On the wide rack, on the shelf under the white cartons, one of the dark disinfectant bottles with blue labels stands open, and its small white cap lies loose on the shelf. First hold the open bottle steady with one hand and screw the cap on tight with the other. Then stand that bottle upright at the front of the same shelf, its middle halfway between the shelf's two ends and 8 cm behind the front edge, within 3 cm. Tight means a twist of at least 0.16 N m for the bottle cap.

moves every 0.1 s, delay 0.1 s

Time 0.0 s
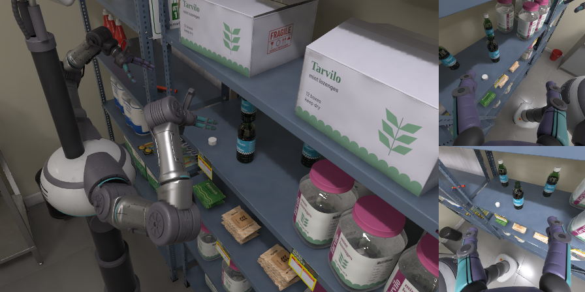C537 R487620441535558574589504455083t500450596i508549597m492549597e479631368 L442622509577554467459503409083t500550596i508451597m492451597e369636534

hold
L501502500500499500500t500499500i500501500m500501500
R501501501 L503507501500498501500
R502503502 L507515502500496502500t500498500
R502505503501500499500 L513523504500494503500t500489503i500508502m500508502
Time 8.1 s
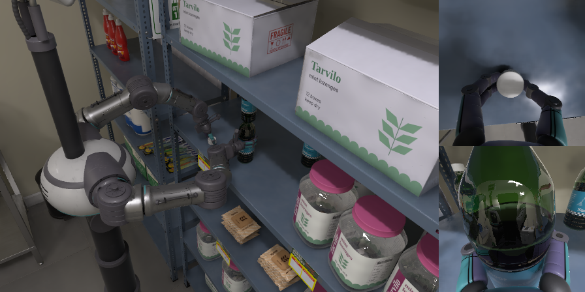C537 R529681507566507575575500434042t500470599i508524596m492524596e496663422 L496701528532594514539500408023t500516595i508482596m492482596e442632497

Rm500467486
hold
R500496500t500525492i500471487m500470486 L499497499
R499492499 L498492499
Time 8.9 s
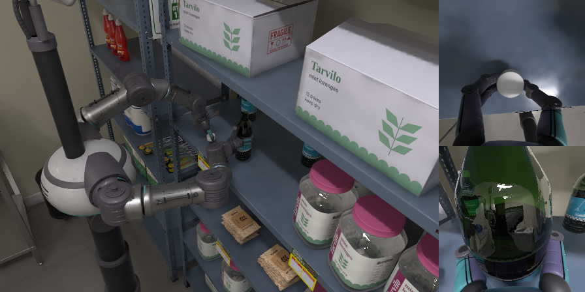C537 R525676505563507577577499437034t500473596i508519596m492519596e498659416 L494694527532594514539500408023t500516595i508482596m492482596e438625494

R463497478500490500500 L473473485499505501500e477466493
R461498478500490500500 L469475483500506502500e474468490
R461500478500490500500 L468477481500506502500
R461499477500490500500 L470476478499507502500
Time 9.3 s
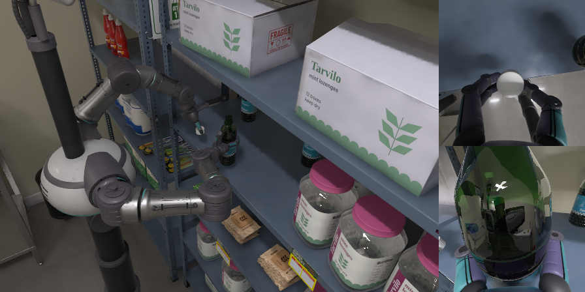C537 R509676496551507586586500449034t500473596i508519596m492519596e499660405 L481682520531595511531501405023t500516595i508482596m492482596e426611490

R462502477500489500500 L474477473499507502500
R463507478500489500500 L479479469499507502500
R466516481500489500500 L486482465499507502500e477487483
R470525484500489500500 L492485462500507502500e480490488
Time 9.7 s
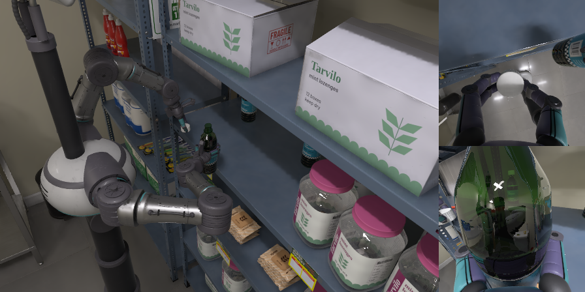C537 R492679486537507593593500463034t500473596i508519596m492519596e499663397 L471673508529596506521500402023t500516595i508482596m492482596e415603482

R476531487500489500500 L497488461500506502500e484493495
R481534489499490500500 L501490463499506502500e489496503
R484531492499492500500 L503492469499505501500e494498505
R488524494500494500500 L503494476500503501500e497499503
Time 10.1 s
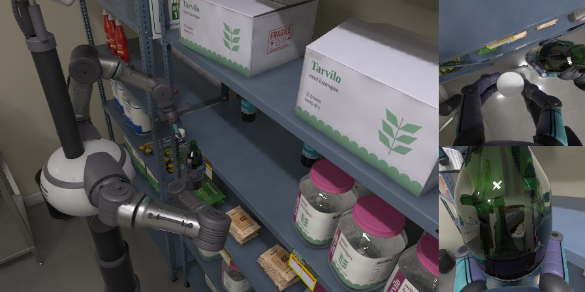C537 R482693481522507597597500478034t500473596i508519596m492519596e496672392 L470668491527596503511500401023t500516595i508482596m492482596e409601481

R492516496500495500500 L501496483500502501500e499500502
R495509497 L501498490499502500500
R497503499499499500500 L500499495
R499500500
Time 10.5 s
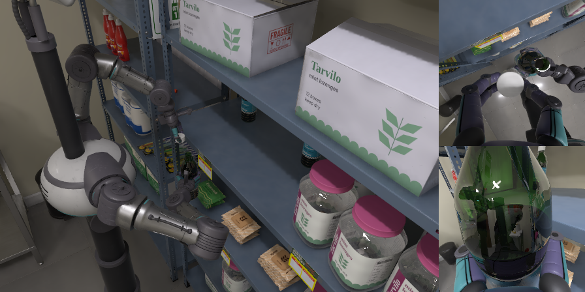C537 R478699479517507598599500483034t500473596i508519596m492519596e495675391 L470666484526596502508500400023t500516595i508482596m492482596e409601482

Ri500473488
hold
hold
hold
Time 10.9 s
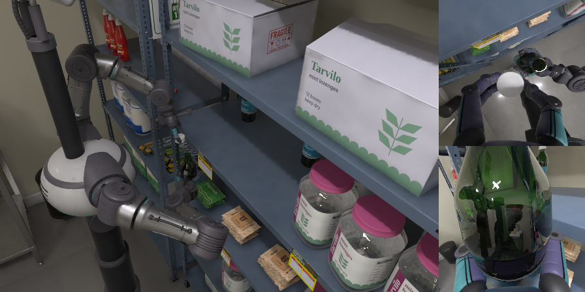C537 R478699479516507598599499484034t500473596i508519596m492519596e495675391 L470666484526596502508500400023t500516595i508482596m492482596e409601482

hold
L502500497
L505501492e505501499
L508502485501500500500e508503498
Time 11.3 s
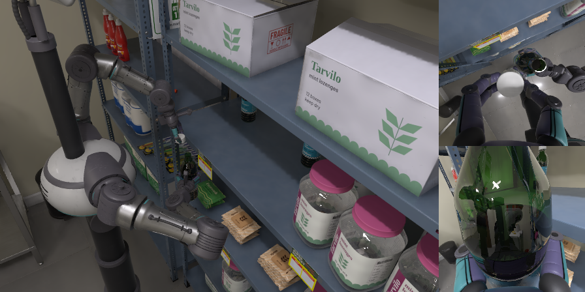C537 R478699479517507598599499483034t500473596i508519596m492519596e495675391 L471666483526597502508500400023t500516595i508482596m492482596e410601481

L511503481501500499500e510504496
L511504481e511505496
L509504483e511505497
L506505489501500500500e508504499
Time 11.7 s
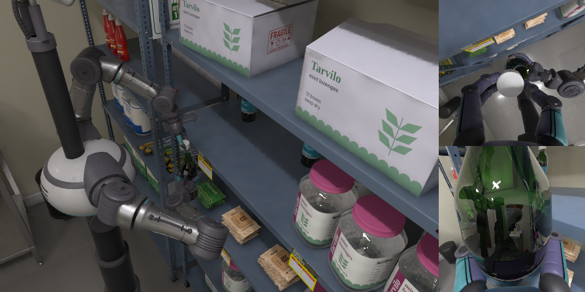C537 R478699479517507598599499483034t500473596i508519596m492519596e495675391 L476668476527596503508501400023t500516595i508482596m492482596e415603480

L503506495e506503501
L501507498e504502503
L500508500e504501503
L499508500e504501503
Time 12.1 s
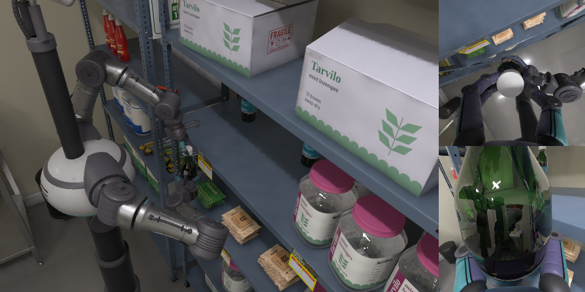C537 R478699479517507598599499483034t500473596i508519596m492519596e495675391 L477671473527596504508502400023t500516595i508482596m492482596e417604480

L499507500e503502504
L500506500e503502504
L500506500e503502503
hold
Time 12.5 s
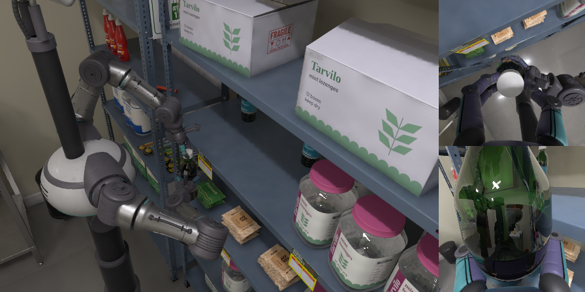C537 R478699479516507598599499483034t500473596i508519596m492519596e495675391 L477674473527596504508501400023t500516595i508482596m492482596e419605482

hold
hold
L499500500500508500500
L499500500500518500500
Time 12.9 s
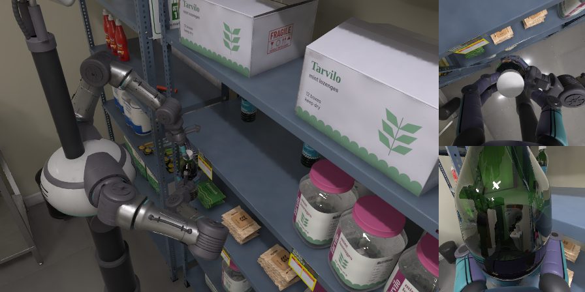C537 R478699479517507598599499483034t500473596i508519596m492519596e495675391 L477675473527596503506502400023t500516595i508482596m492482596e419605483

L499500501500530500500
L499500501500540500500
L499501502500545500500
L500501502500547500500
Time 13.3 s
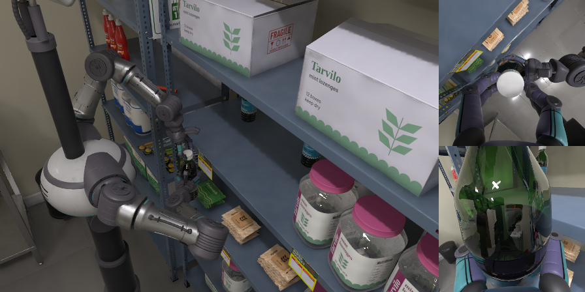C537 R478699479517507598599499483034t500473596i508519596m492519596e495675391 L477675473525596490457502410023t500516595i508482596m492482596e420608497

L500500501500547500500e511522536
L500500501500547501500
L501501501500547501500
L501501501500547500500
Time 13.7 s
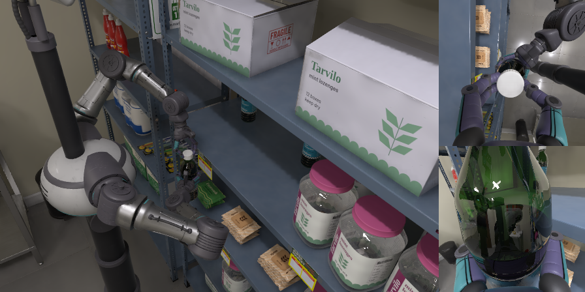C537 R478699479517507598599499483034t500473596i508519596m492519596e495675391 L477675474512596477408502460023t500516595i508482596m492482596e425618509

L500500501500547500500
L500500500501548500500
L501501499501548500500e517519497
L501501499500547500500
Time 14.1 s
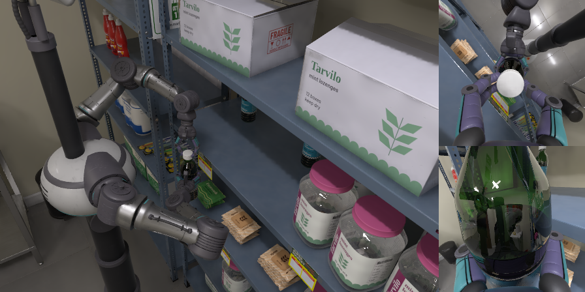C537 R478699479517507598599500483034t500473596i508519596m492519596e495675391 L477675474494597475405502532023t500516595i508482596m492482596e432626510

L501500500500547501500
L501500499501548500500
L501501498501548500500t500468479i500529485m500529485
L501500499501547500500e512510488
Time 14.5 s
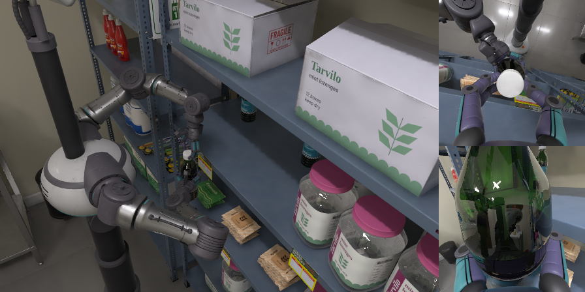C537 R479699479517507598599500483034t500473596i508519596m492519596e495675391 L477675474479597486450501587023t500516595i508482596m492482596e438631505

L500500499500547500500
L500501498500548500500
L500501498501548500500
L499500498501547500500
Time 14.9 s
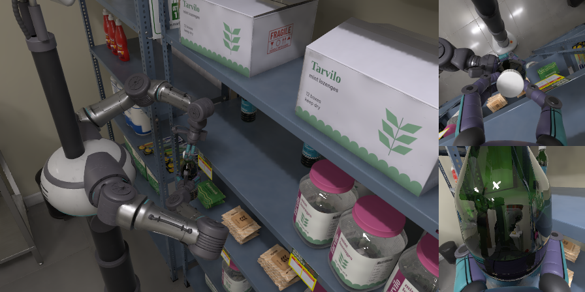C537 R479699479517507598599500483034t500473596i508519596m492519596e495675391 L478675474475597504520501598023t500516595i508482596m492482596e441633500

L499500498500547500500
L500500499500547500500
L499500499501546500500
L499501499501544500500
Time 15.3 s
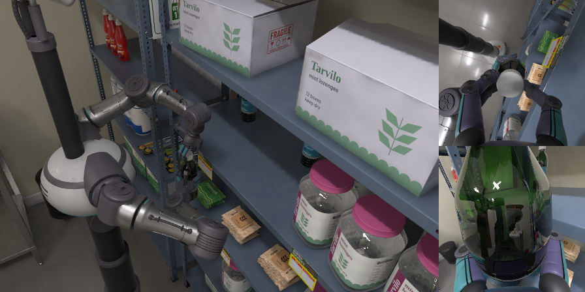C537 R479699479517507598599500483034t500473596i508519596m492519596e495675391 L478675474484597521580500560023t500516595i508482596m492482596e441631499

L499500499500534500500
L499500499500523500500t500474486i500523490m500523490
L499500499500512500500t500490497i500509498m500509498
Lt500501500i500500501m500500501
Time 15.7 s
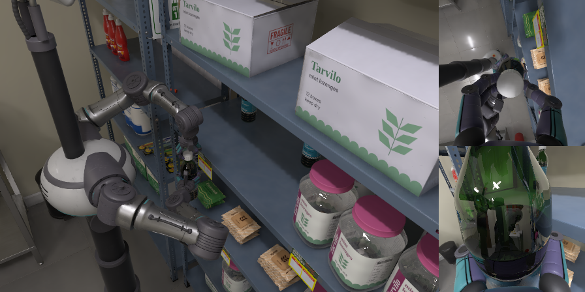C537 R478699479517507598599499483034t500473596i508519596m492519596e495675391 L478675473495596526598500519024t500517595i508482596m492482596e440630500

Li500499500m500499500
hold
Lt500500499i500499500m500499500
Lt500502500i500498500m500498500
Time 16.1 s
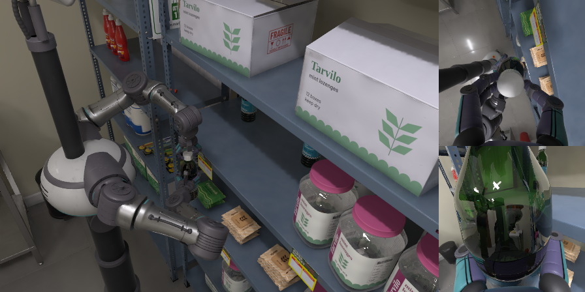C537 R478699479517507598599500483034t500473596i508519596m492519596e495675391 L478675473495596526598500518028t500519595i508480597m492480597e440630500

Ri500474489m500472487 Lt500507500i500494500m500494500
Lt500508501i500494500m500493500
Lt500506501i500496500m500496500
hold
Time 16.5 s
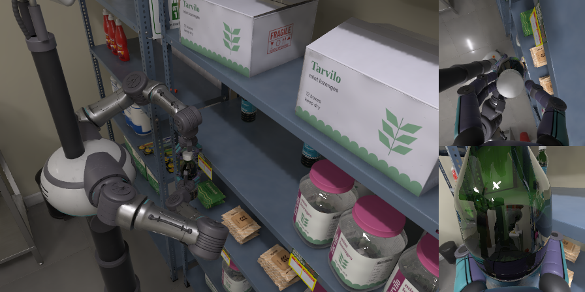C537 R478699479516507598599499484034t500473596i508519596m492519596e495675391 L478675473495596526598500518039t500525595i508475597m492475597e440630501

hold
hold
hold
L500500500500491500500
L500500500499479499500
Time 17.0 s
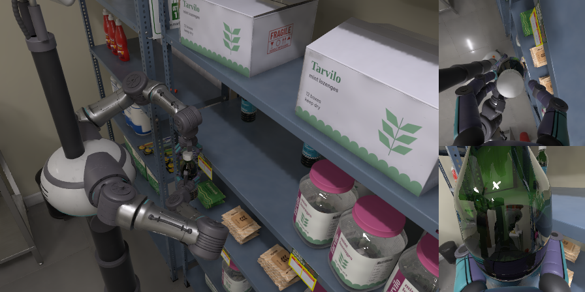C537 R478699479517507598599499483034t500473596i508519596m492519596e495675391 L478675473493596526597500524042t500527596i508474597m492474597e440630500

L500500500498466498500
L500499501496455498500e500502502
L499499501495449496500
L499499501495446493500
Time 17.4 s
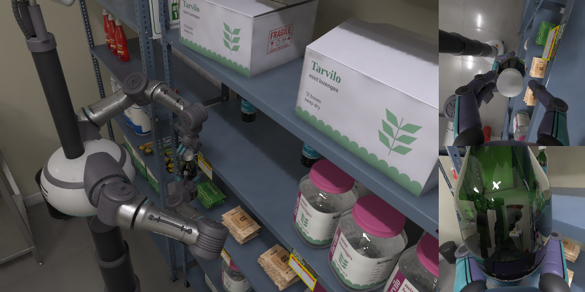C537 R479699479516507598599500484034t500473596i508519596m492519596e495675391 L478675474485598513564500577042t500527596i508474597m492474597e440630501

L499499501496446491500e491493513
L498499501498446491500
L498499500500446491500
L499499500501446492500e489487502
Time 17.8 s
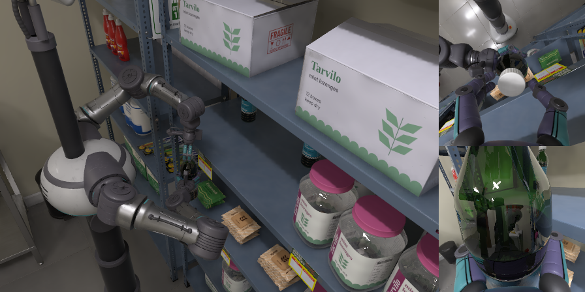C537 R478699479516507598599499484034t500473596i508519596m492519596e495675391 L478675474494600500486499599042t500527596i508474597m492474597e435625505

L499499500502446494500
L499499499502446496500
L499499499501446498500
L499500500500445500500e496491492
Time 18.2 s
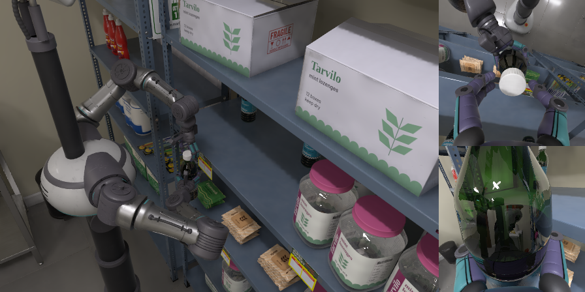C537 R478699479516507598599499483034t500473596i508519596m492519596e495675391 L478675474501600501418500557042t500527596i508474597m492474597e431619502

L499500500499445500500
L500500500499446500500
L500499500500446500500
L499499499500446500500e496491487
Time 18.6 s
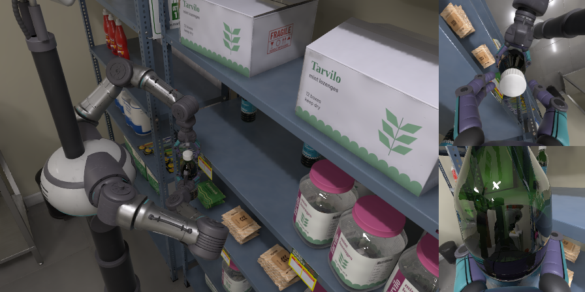C537 R478699479516507598599499483034t500473596i508519596m492519596e495675391 L478675474500600500403500477042t500527596i508474597m492474597e430615497

L499500499500446499500
L499500500500446500500
L500499500500446500500
L500499500500446500500
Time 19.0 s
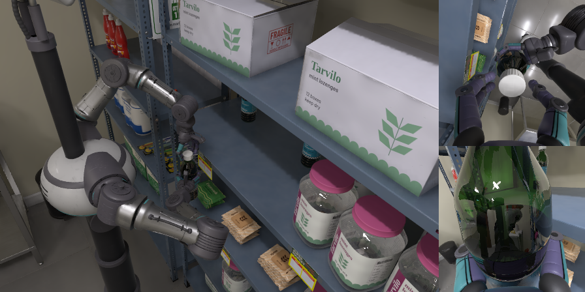C537 R478699479516507598599499483034t500473596i508519596m492519596e495675391 L478675474500600500452500412042t500527596i508474597m492474597e428612490

L499500500500447499500e497496486
L499500500500451499500t500498500i500502500m500502500e498498493
L500500500499462500500t500495500i500505500m500505500e500500498
L500499500499474500500e501501502
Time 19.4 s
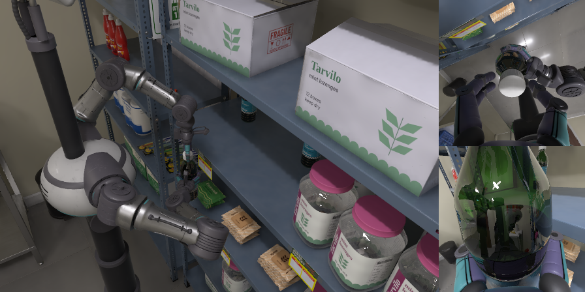C537 R478699479516507598599499484034t500473596i508519596m492519596e495675391 L478675474501600500521500402039t500525596i508476597m492475597e427611486

L499499500500486500500t500495500i500505500m500505500
Lt500495500i500505500m500505500
Lt500495500i500505500m500505500
Lt500495500i500505500m500505500
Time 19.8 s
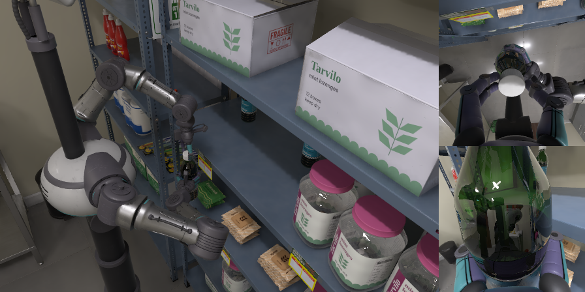C537 R478699479517507598599499483034t500473596i508519596m492519596e495675391 L477675474501600500533500406028t500520596i508481597m492481597e427611486

L500500500t500500499i500505500m500501500
Lt500485495i500510497m500511497
Lt500472485i500521491m500521491
Lt500465475i500528485m500529485
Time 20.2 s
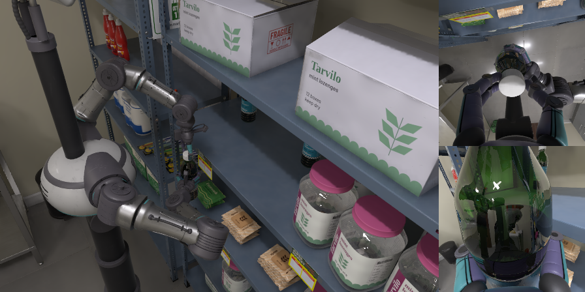C537 R479699479517507598599500483034t500473596i508519596m492519596e495675391 L478675474501600500533500406025t500518596i508483597m492482597e427611486

Lt500466476
Li500528485m500529485
L499500500500502500500i500529485
L499500500500509500500t500467478
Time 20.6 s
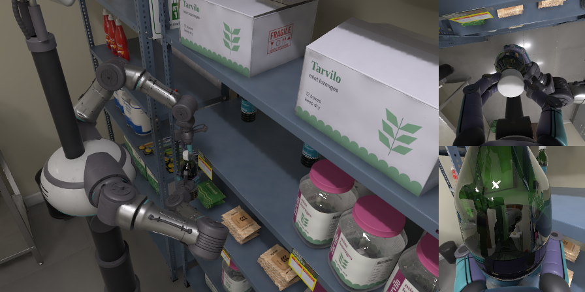C537 R478699479517507598599499483034t500473596i508519596m492519596e495675391 L478675474501600500532500405023t500517595i508483597m492482596e427611486

L499499499500520500500
L499499499500534500500
L499500500500546500500e503506518
L499500500500552500500
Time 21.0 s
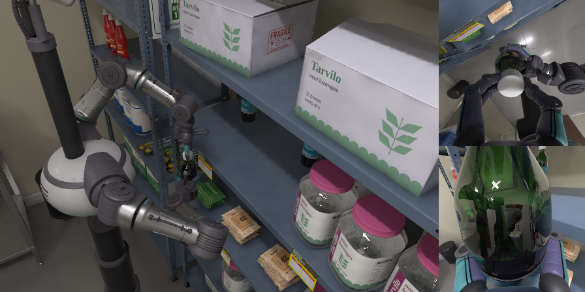C537 R478699479517507598599499483034t500473595i508519596m492519596e495675391 L477675473501600500483500401023t500517595i508483597m492482596e428612491

L499500500500553500500
L499500500501554500500
L499500500501554500500e504509517
L499499500500554500500
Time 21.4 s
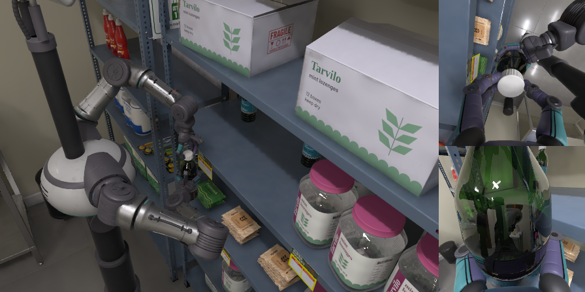C537 R478699479517507598599499483034t500473596i508519596m492519596e495675391 L477675474501600501416501445023t500517595i508483597m492482596e430616498

L500500501500554501500
L500500501500554501500
L499500500500554500500e504511513
L499500500500554500500
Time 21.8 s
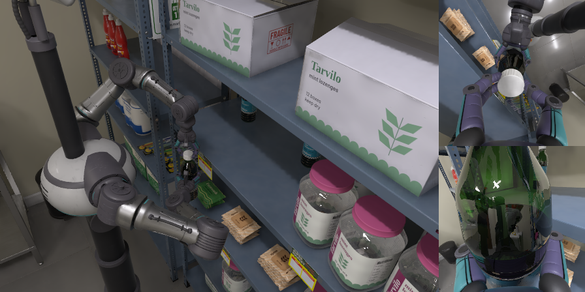C537 R479699479517507598599500483034t500473596i508519596m492519596e495675391 L477675474501600500403500525023t500517595i508483597m492482596e431620504

L500500500500554500500
L500500500500554500500e504512509
L500500500501555500500
L500500500501555500500
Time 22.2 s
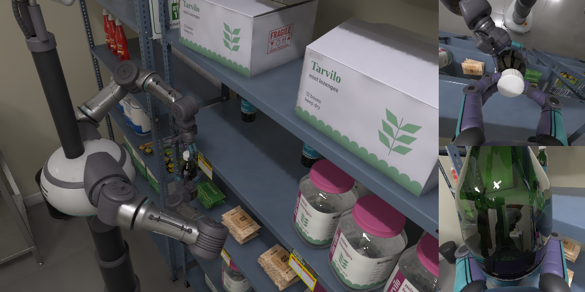C537 R479699479517507598599500483034t500473595i508519596m492519596e495675391 L477675474501600500453500588023t500517595i508483597m492482596e433625507

L499499500500554500500e504511507
L500499500500554500500
L500500500500554500500
L500500500501554500500e504510504
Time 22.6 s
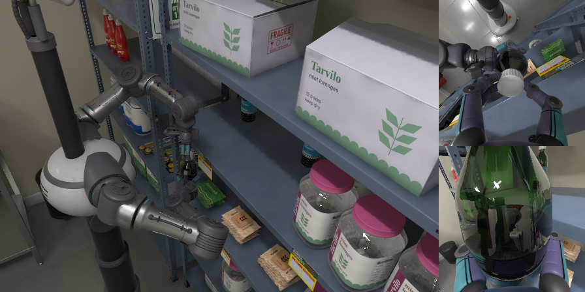C537 R479699479517507598599500483034t500473595i508519596m492519596e495675391 L477675474501600500533500594023t500517595i508483597m492482596e435629510

L500500499501554500500
L500500499500553500500
L500499499500551500500e502509503
L499499500500540500500
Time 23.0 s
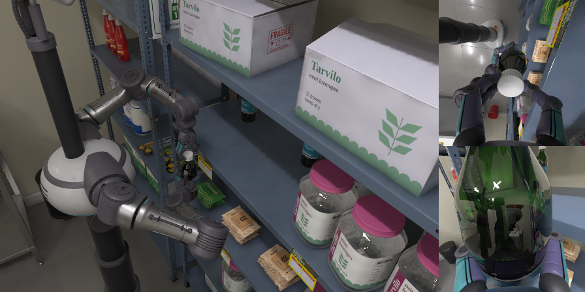C537 R479699479517507598599500483034t500473595i508519596m492519596e495675391 L478675474501600500591500541023t500517595i508483597m492482596e436633511

L499500500501527500500i500529484
L500500499501521500500
L500499499500518500500
L499499500500511500500
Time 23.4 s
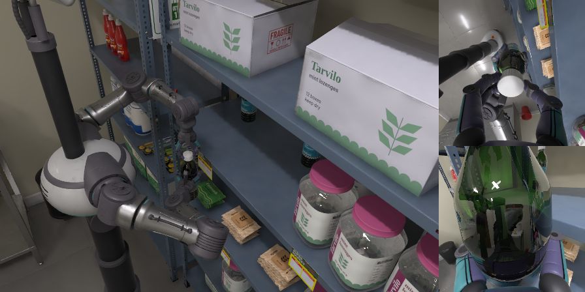C537 R479699479517507598598499483034t500473596i508519596m492519596e495675392 L478675474500600500600500508023t500517595i508483597m492482596e437635511

hold
L500500500500502499500
hold
L499499500500501500500
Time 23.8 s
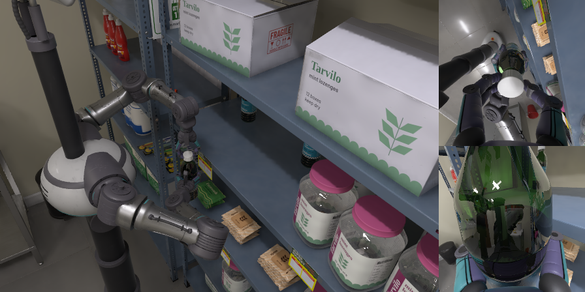C537 R479699479517507598598500483034t500473595i508519596m492519596e495675392 L478675474501600500600499505023t500517595i508483596m492482596e437635512

Lt500474486i500523490m500524490
Lt500490497i500509498m500509498
Lt500501500i500500501m500500501
Li500499500m500499500
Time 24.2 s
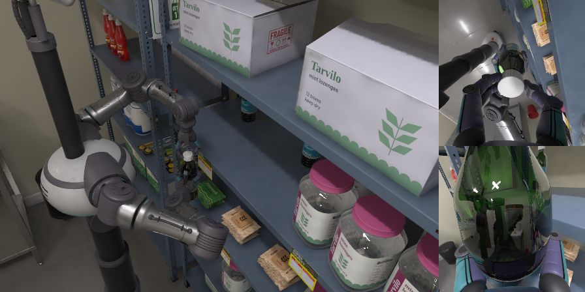C537 R479699479517507598599500483034t500473595i508519596m492519596e495675392 L478675474501600500600499505026t500519595i508482597m492481597e436635512

hold
R500499500500499500500 Lt500500499i500500499m500499499
Lt500502500i500498500m500498500
Lt500506500i500494499m500494499
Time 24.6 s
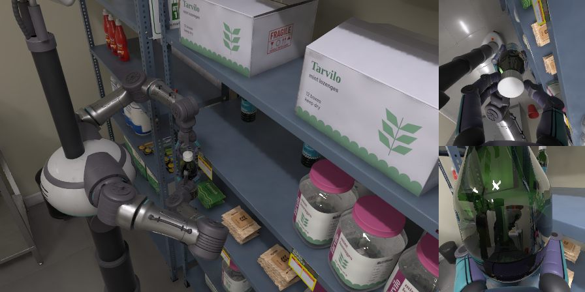C537 R479699479516507598599500484034t500473595i508518596m492519596e495675391 L478675474501600500600499504029t500520595i508481597m492479597e436635512

Lt500508501i500494500m500495500
Lt500505501
hold
hold
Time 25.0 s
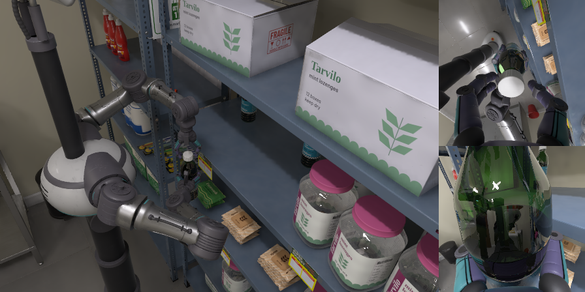C537 R479699479516507598599500484034t500473595i508518596m492519596e495675391 L478675474501600500600499504040t500527596i508475597m492475597e436635512

L500499499t500501500i500498500m500498500
L500495499t500505500i500494500m500495500
L499490500t500506500i500493500m500494500
R502497497500501500500 L497482502
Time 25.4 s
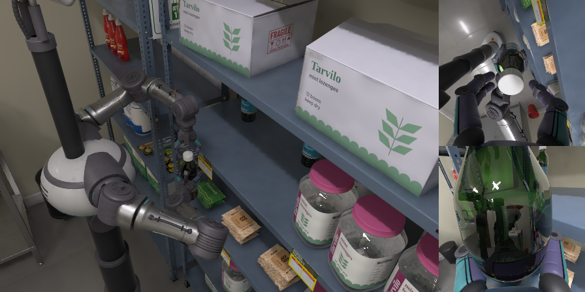C537 R479699479516507598599500484034t500473595i508518596m492519596e495675391 L478673474501600500600499504048t500530596i508471597m492471597e436633511

R505493494500503500500 L494476505500499499500i500497500e494492503
R510487490500505500500 L488480512500494496500
R515482485500506500500 L481488519500489492500
R521476480499508500500 L477493524500486490500
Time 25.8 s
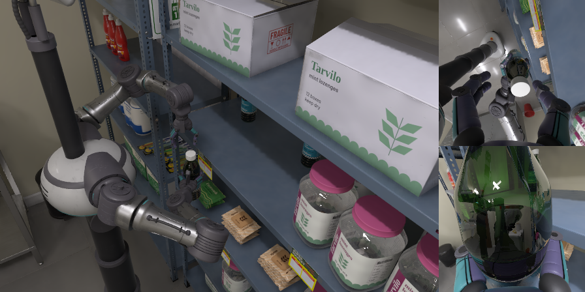C537 R483694475523507597597500477034t500473595i508518596m492519596e495671386 L473665479507600501599493513053t500532596i508468597m492469597e430630517

R525471476499510500500 L475496526501486490500
R527470474500511500500 L474497526501486490500
R529471475500511500500 L475497526500486490500e464503524
R534474480500511500500 L477497524500488491500e467506520
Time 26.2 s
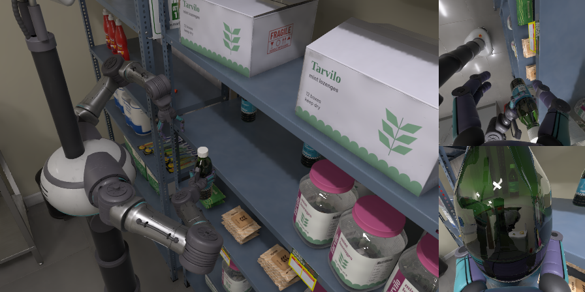C537 R496682463538507592593500462034t500473595i508518596m492519596e490662372 L462664491523597504591477534053t500532596i508468597m492468597e414629529

R538479486500512500500 L480498521501490493500e470505515
R542486492500512500500 L486498515501492495500
R544493498500511500500 L491499509500495497500
R544498504500511500500 L496499504
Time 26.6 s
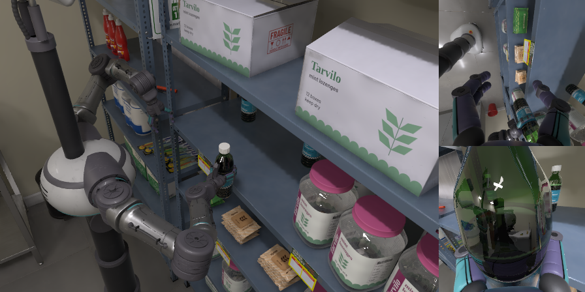C537 R514675459553507584585500447034t500473595i508518596m492519596e488659369 L456663498530595508584469544053t500532596i508468597m492468597e404630533

R543501507499510500500
R543502508499510500500
R543502508500510500500
R540502507500510500500
